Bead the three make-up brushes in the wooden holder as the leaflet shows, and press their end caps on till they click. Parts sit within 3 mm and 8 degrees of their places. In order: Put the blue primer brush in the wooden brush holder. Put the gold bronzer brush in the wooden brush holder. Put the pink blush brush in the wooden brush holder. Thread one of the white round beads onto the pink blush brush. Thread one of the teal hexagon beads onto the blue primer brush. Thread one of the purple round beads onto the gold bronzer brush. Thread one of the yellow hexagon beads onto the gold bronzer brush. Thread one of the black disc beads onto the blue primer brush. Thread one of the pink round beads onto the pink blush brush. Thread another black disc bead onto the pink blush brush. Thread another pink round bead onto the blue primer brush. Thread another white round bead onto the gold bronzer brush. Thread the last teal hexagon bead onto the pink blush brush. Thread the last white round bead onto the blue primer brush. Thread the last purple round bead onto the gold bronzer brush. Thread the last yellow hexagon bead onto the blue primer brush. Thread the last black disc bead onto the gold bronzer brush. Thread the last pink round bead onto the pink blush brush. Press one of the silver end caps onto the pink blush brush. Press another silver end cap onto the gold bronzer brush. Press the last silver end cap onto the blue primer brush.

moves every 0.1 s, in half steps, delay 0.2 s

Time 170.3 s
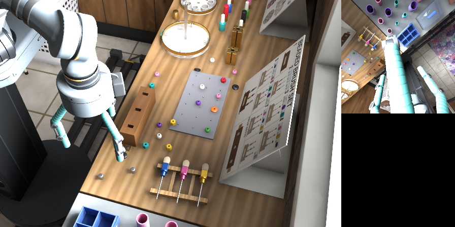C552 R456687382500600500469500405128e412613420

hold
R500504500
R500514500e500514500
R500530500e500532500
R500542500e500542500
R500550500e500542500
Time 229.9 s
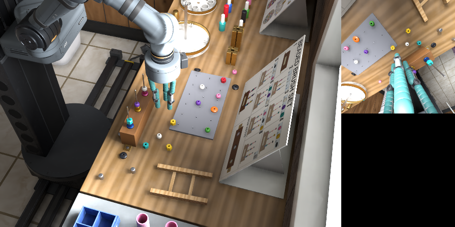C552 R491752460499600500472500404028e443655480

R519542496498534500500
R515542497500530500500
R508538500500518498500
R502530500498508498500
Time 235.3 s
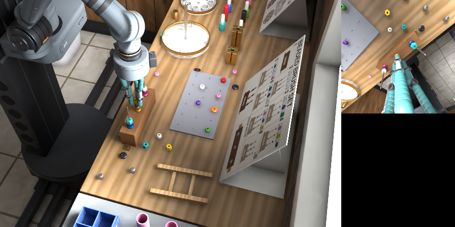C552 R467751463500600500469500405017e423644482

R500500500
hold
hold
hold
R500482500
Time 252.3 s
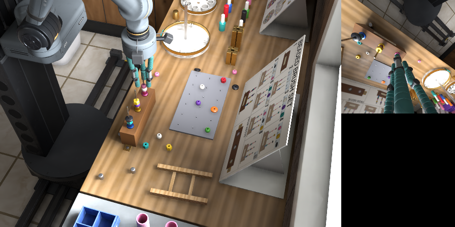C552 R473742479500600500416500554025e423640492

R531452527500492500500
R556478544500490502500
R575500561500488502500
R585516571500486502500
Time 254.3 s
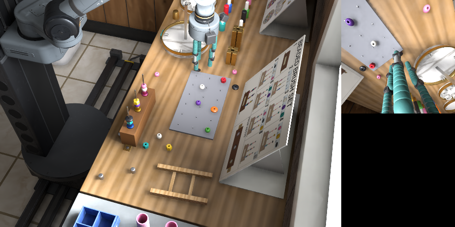C552 R523767521500600500402500522045e471666516

R500512498
R500524498
R500528500
R500526502
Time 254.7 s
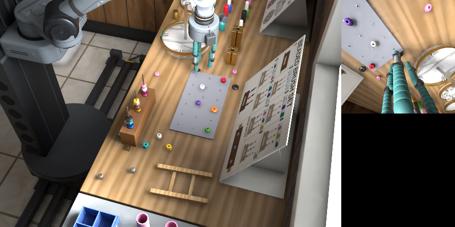C552 R523770520500600500402500522045e472667516

R501514506
R502506511
R505506515
R505504517
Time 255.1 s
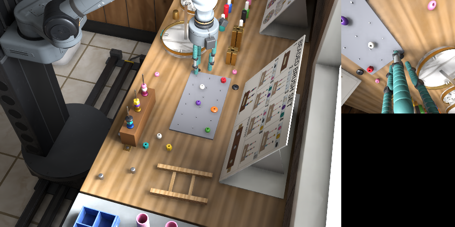C552 R523773521500600499402500522046e473669516

R505498513
R503498513
R503500513
R504498511
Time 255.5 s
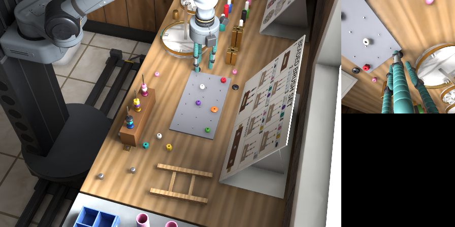C552 R524773525500600500402500522045e474670518

R503490505
R501482496
R499474496
R498472498
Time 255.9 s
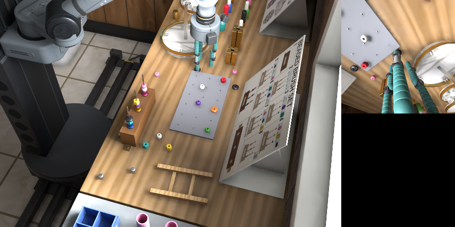C552 R524770525500600500402500522045e473669519

R498480500
hold
hold
hold
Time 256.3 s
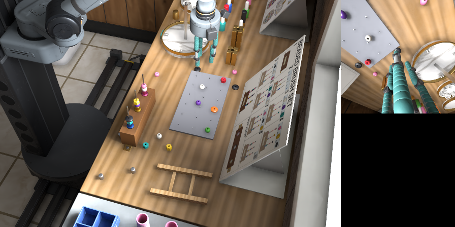C552 R524767525500600500402500522045e472666519

R494502501500506500494
R486504499500512500500
R484500497500520500500
R482496496500530500500
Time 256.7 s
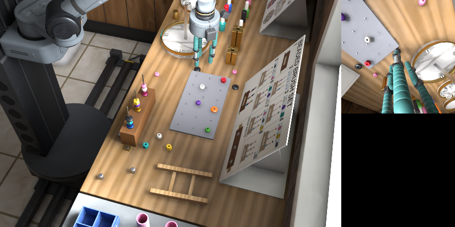C552 R522768525500600500404500528039e471666519

R486490497500534500500e485494493
R492488500500536500500
R498492500500536500500
R502500500500536500500
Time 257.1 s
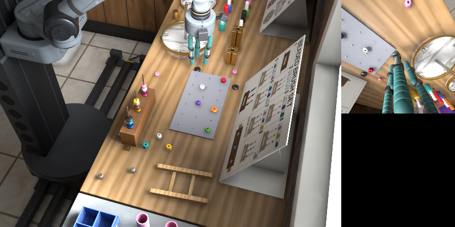C552 R520765525500600500415500552039e468664517

R502510500500532500500
R502520500500528500500
R500524500500518500500
R500522500500508500500
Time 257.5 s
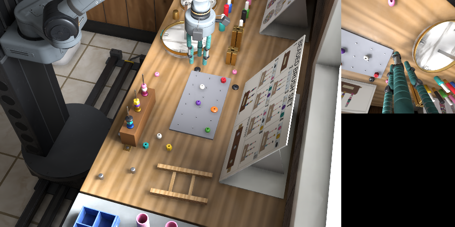C552 R520768525500600500427500569039e469665518

R500514500
hold
hold
hold
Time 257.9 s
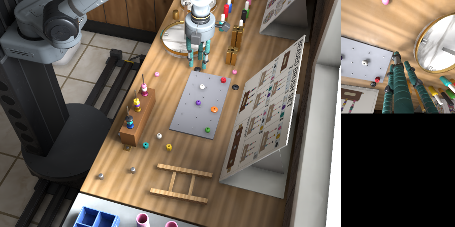C552 R520771525500600500430500571039e470667518

R500510502
R500520502
R500522502
R500518500
R498512500
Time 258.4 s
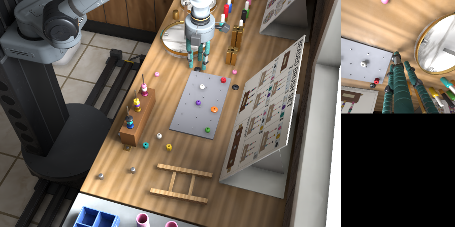C552 R520774525500600500430500571039e471668518

hold
hold
R500498500500500500485
hold
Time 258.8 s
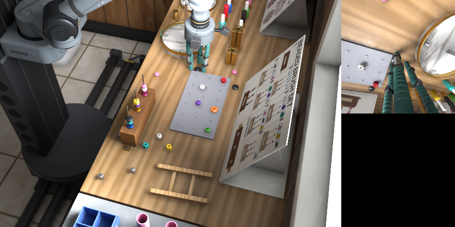C552 R520776525500600500430500571039e471669518

hold
hold
R500498500
R500484500
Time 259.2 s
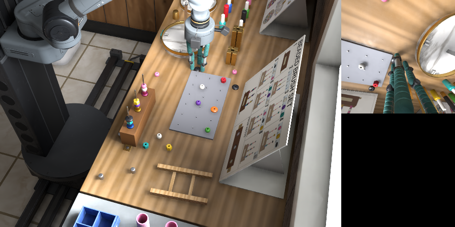C552 R520775525500600500430500571028e471669518

R496464497
R481444482
R464430466
R450426455
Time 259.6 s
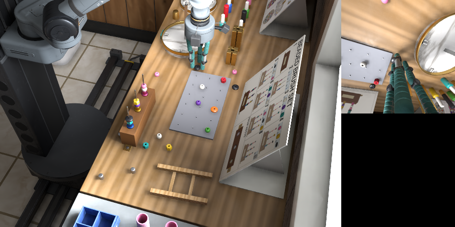C552 R518768524501600499430501571027e468664517

R443428449
R440434447
R438436444
R435440439
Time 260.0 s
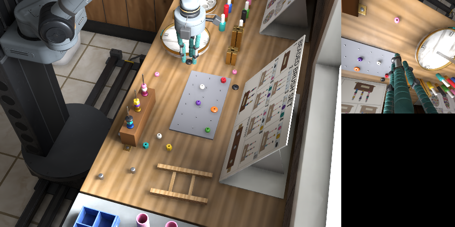C552 R507753513501600500430501571027e454652509

R433442439
R433444439
R433448439
R430452436
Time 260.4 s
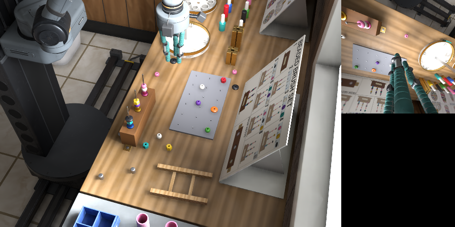C552 R494741502501600500430501571027e437643501

R430458434
R435472439
R447490450
R468510469
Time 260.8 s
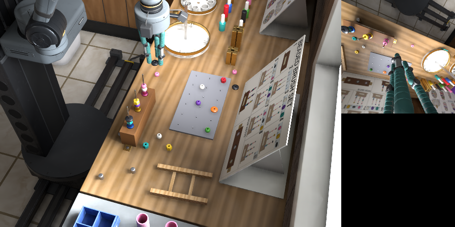C552 R480731488501600500430501571027e422638496

R486520487
R496516497
hold
hold
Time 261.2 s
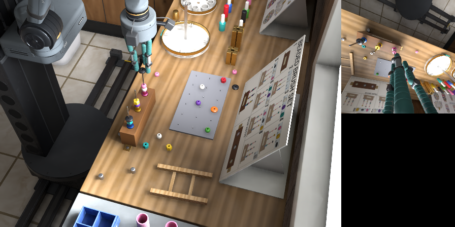C552 R473733482500600500430500571027e420638494

R500500500
hold
R500502500500500502500
R502504500499500504500
R502504498499500506500
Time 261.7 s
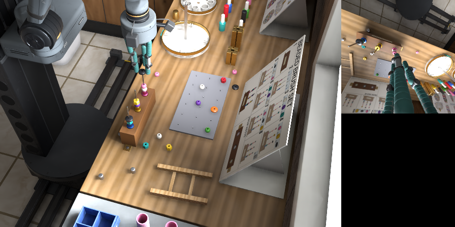C552 R473733483500600500430500571027e420638494

R502506498499500506500
R502510500497500504500
R500516500
R500528500
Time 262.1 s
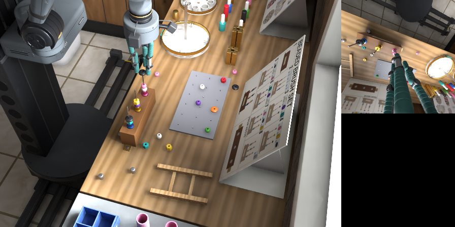C552 R474735482496600498430498571027e424639495

R500540500e512512490
R500546500
R498544500
R500530500
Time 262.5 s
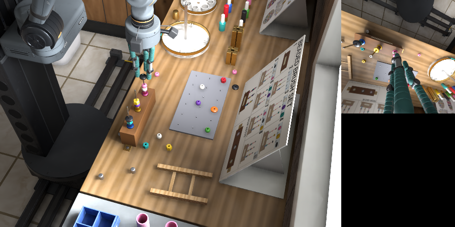C552 R474742482495600498430498571027e427641493

R500512500500500500510
R500502500
hold
hold
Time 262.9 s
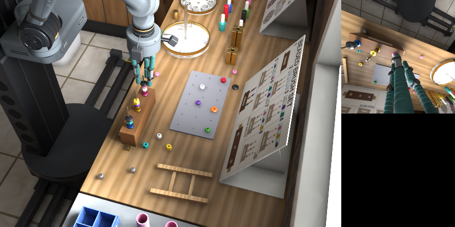C552 R474747483495600498430498571031e428642493

hold
hold
R500484500
R500464500
R500448500
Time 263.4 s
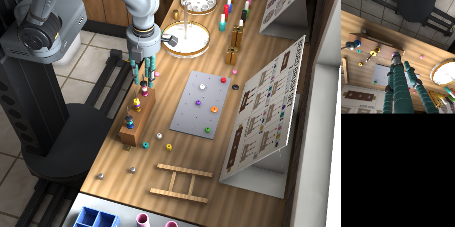C552 R474747482495600498430498571037e428642493

R500442502500500500489
R502456509500494500500
R505478517502488500500
R509504535502478500500
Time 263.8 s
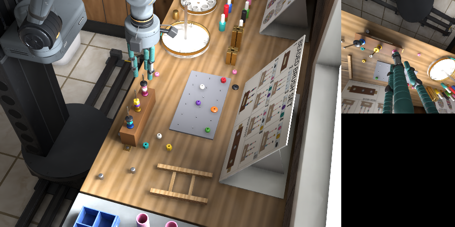C552 R474736483496600498430499571036e423639494

R512520550500470500500
R513530556500466500500
R513536556502466498500
R511542553502466498500
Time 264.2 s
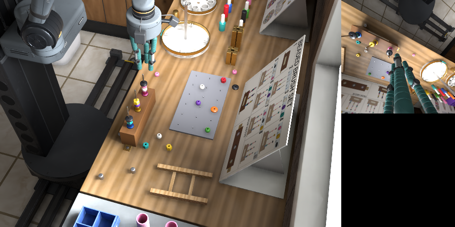C552 R476737491496600498418498557026e426639498

R512544551502466498500
R512546550503464496500
R511550547503464496500
R511552545502466498500
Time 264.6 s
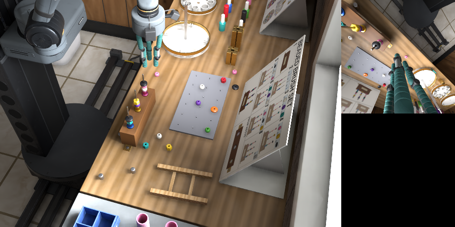C552 R479746503497600498406498534026e431641502

R511558545502466498500
R510564539503466496500
R506564530503470496500
R503552517502482498500e527526510
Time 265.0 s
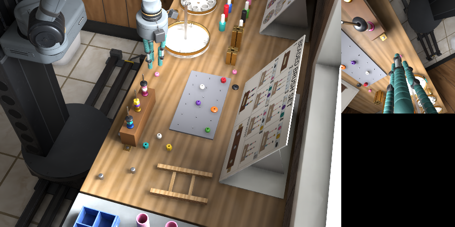C552 R481761514499600499400499504026e440646508

R503536507e516520503
R500518500e506510499
R500504500500500498500e498502500
hold
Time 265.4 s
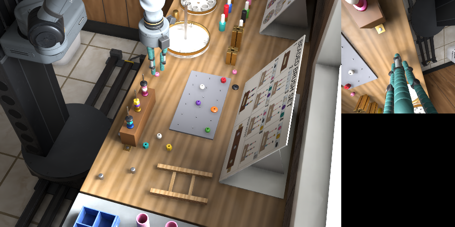C552 R482769516499600500400499496026e445650509

R500500498
hold
hold
R500512500
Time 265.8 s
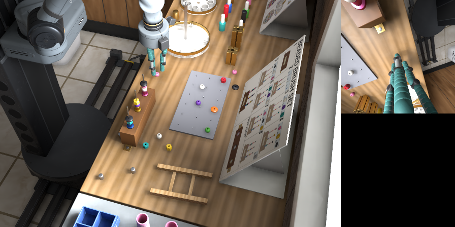C552 R482769516500600500400500496026e444650509

R500526500
R500530500
R500526500
R500514500
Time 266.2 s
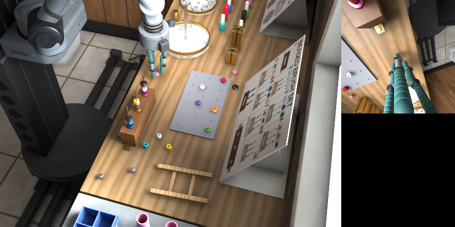C552 R482773516500600500400500496027e447653510

hold
R500500500
R500500500500500500487
hold
R500500500
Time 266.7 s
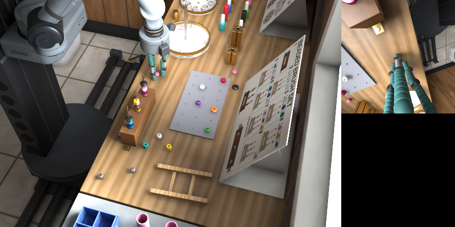C552 R482775516500600500400500496026e448654510

hold
R500498500
R500484500
R500464500
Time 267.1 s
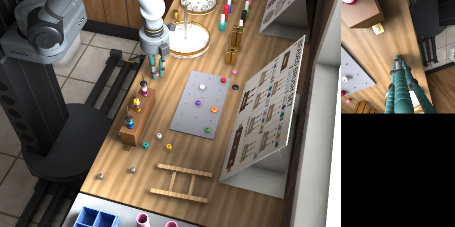C552 R482775516500600500400500496016e448654510

R499438496
R496418491
R493410476
R489412457
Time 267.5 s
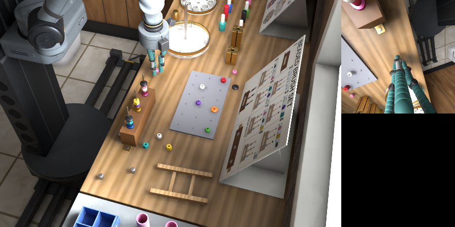C552 R482763515500600500400500496016e440647508

R484420441
R481426433
R479432426
R478438420
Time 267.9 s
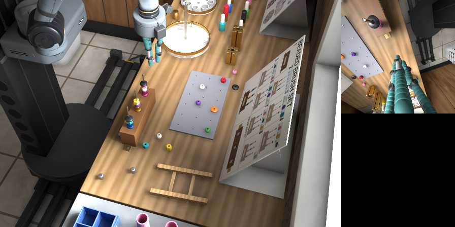C552 R479747505501600500400501496016e427640501

R477444415
R478448412
R476452409
R476458409
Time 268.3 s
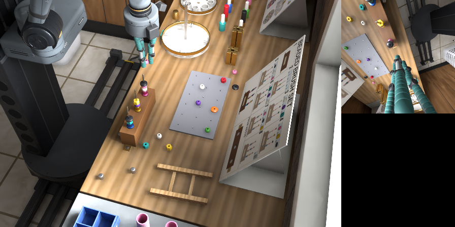C552 R474733488501600500400501496016e418638495

R475466405
R473472402
R474484401e493508456
R473500404
